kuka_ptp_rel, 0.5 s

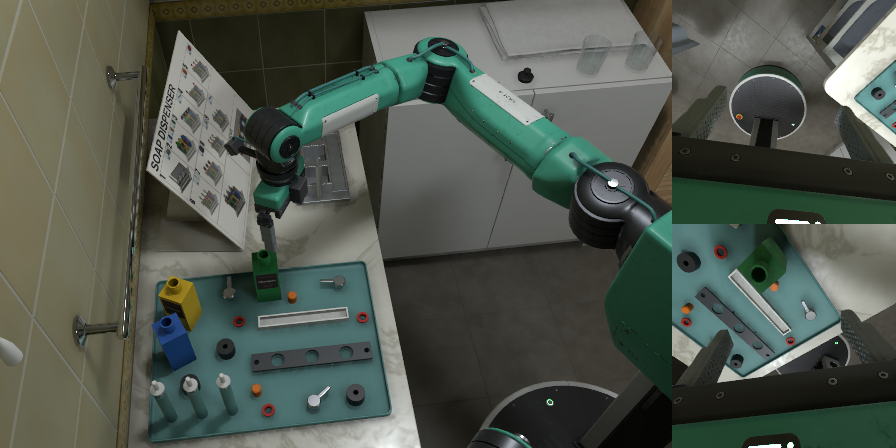R joints 75 91 -65 98 95 -98 63, 457 -612 224, 1 6 -100, -82 -57 -4, 110. L joints 104 13 -80 83 -77 105 -107, 578 -17 360, 0 0 -100, 0 -100 0, 110. Torso joints 629. Base. Camera 793 47 1175, -34 -50 -79, -83 56 0

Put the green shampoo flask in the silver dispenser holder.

R: PTP_REL {A1 11.35, A2 -3.40, A3 -10.40, A4 -1.11, A5 -3.28, A6 -1.77, A7 6.05}
L: PTP_REL {A1 -0.33, A2 0.10, A3 -0.12, A4 0.34, A5 -0.25, A6 -0.26, A7 0.14}
SET_torso({t1 4.1})
